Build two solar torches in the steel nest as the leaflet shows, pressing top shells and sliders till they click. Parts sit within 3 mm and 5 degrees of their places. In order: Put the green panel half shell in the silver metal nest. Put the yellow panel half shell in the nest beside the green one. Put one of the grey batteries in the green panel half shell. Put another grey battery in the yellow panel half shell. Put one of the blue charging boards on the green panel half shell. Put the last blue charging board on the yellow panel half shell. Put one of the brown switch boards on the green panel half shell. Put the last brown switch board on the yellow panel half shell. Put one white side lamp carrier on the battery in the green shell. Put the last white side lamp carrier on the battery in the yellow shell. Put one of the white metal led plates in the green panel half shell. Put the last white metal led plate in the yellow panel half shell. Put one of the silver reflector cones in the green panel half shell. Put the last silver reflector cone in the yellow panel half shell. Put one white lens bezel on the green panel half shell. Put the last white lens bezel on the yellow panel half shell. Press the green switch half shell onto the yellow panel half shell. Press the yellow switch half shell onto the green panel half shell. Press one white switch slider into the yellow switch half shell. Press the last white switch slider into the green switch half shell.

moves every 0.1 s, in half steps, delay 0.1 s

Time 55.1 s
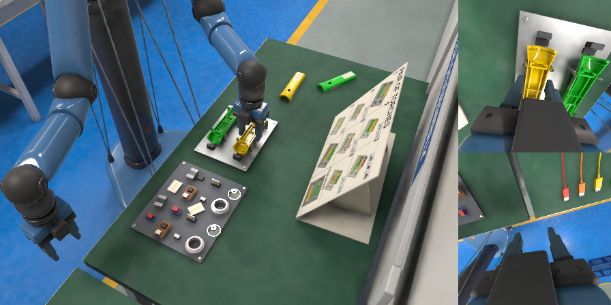C549 R401709365500600500445500417039e402661444 L511727467500600500412500548046e480663541

hold
hold
R512500512500508500500 L500486500
R531504533500520500500 L499460502
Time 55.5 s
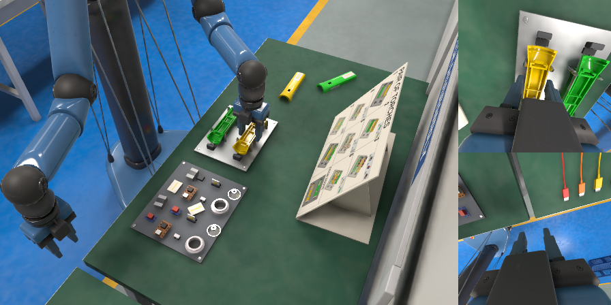C549 R402709366500600500442500418036e402662445 L511726467500600500412500548046e480663541

R552506552500532500500 L506446516
R567508568500540500500 L518446540
R572508575500546500500 L530460566
R576508577500548500500 L539478584
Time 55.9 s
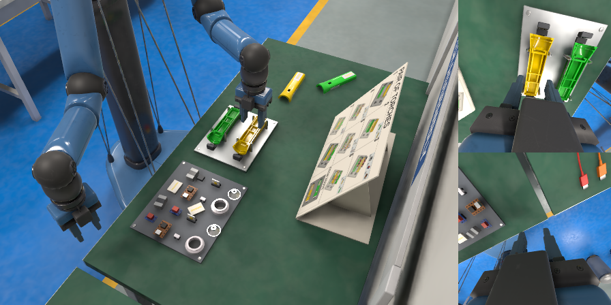C549 R414711377500600500424500435036e405666454 L513715473500600500412500548046e480665544

R577510575501548498500 L544492597
R575510575501548498500 L545496600
R574510576501548498500 L544496597
R574510576501548498500 L544494597
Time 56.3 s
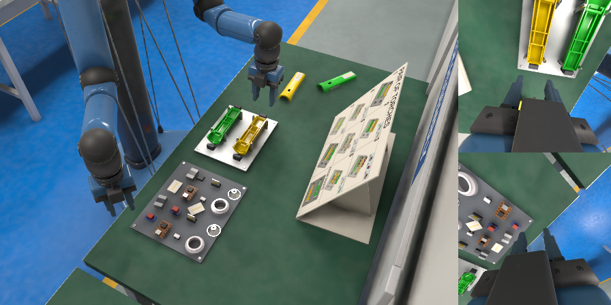C549 R433713396500600500404500471036e409672471 L524713497500600499412500548046e478671560

R575510575500548500500 L544494597
R575510575502548501500 L544496597
R575510575503548499500 L544496597
R575510575501548498500 L543494594
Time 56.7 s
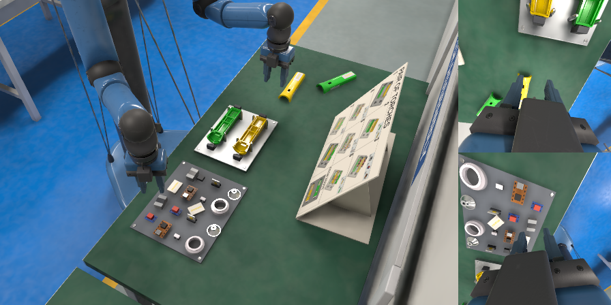C549 R450715413499600500400499507036e410674480 L534712518500600499412500548046e477673570

R573512574501548498500 L538496581
R571516573501546498500 L529496563
R558524555501536498500 L516498539
R533536532501520498500 L506498514
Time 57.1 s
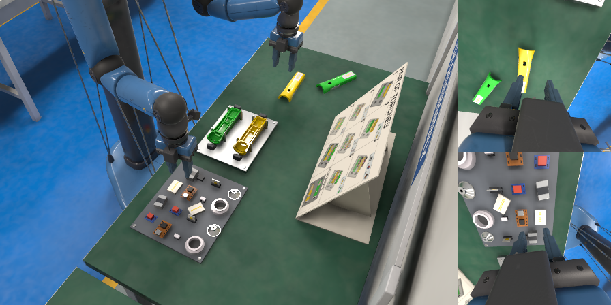C549 R465719428500600500408500539036e410675485 L541711533500600499412500548046e476674574

R514534513501510498500 L502500501
R504518502
R501504498500500500500
hold
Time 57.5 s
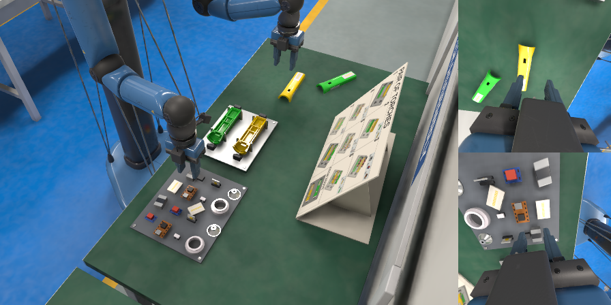C549 R466724430500600500410500543036e410675485 L541711533500600500412500548046e476674574

hold
hold
hold
R499498497
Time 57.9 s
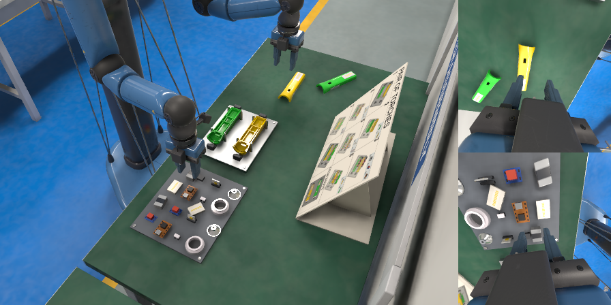C549 R467724430500600500410500543036e410675485 L541711533500600500412500548046e476674574

hold
hold
hold
R502516510500504500500
R502530519500506500500
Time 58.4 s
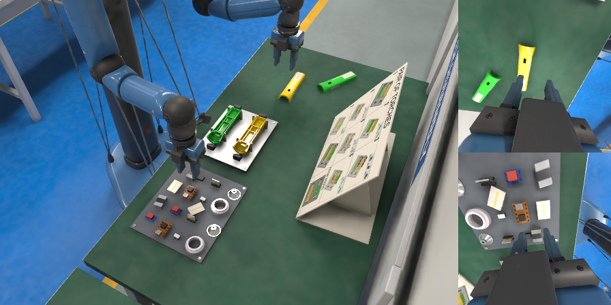C549 R467724429500600500410500543036e410675486 L541711533500600500412500548046e476674574

R500532513500504500500
R500524504 L499498502
R500514500
R500504500 L500500500
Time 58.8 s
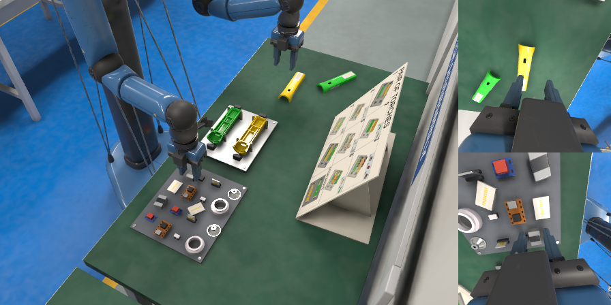C549 R467730432500600500411500546036e409675487 L541711533500600500412500548046e476674574

hold
hold
R500500500500500500481
hold
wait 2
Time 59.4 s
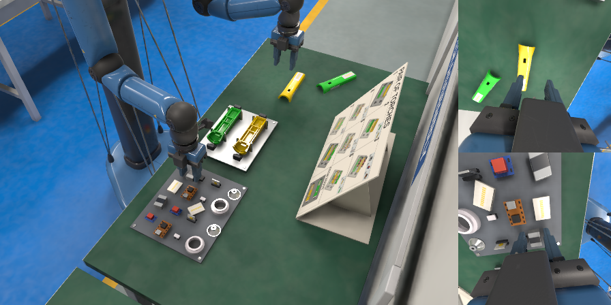C549 R467731432500600500411500546036e409675487 L541711533500600500412500548046e476674574

hold
hold
R500494500500500500492
R500476500
R500454500
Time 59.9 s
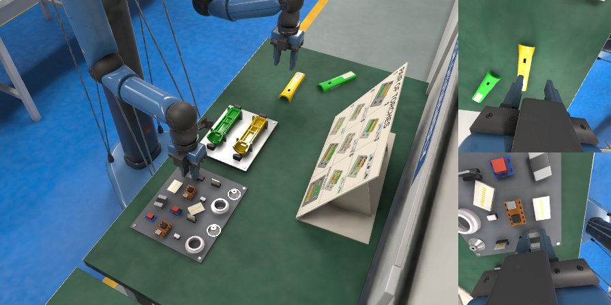C549 R467729432500600500411500546022e409675487 L541711533500600500412500548046e476674574

R502442505
R506440514
R518452536
R531470560
